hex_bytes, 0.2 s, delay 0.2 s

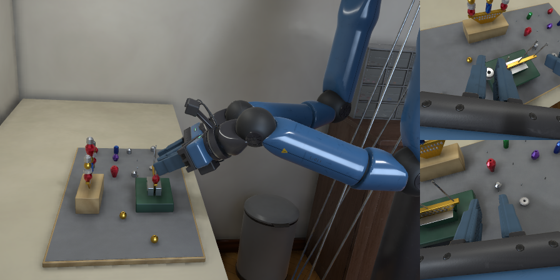R -77 437 980, -82 57 -6, -7 0 100, 28. L -62 376 804, -77 56 29, 36 1 93, 16. Camera 514, 3 36 93, 100 -9 0

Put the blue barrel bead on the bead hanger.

8B69DC90A79D7CE840B448178317E5800800800FF1
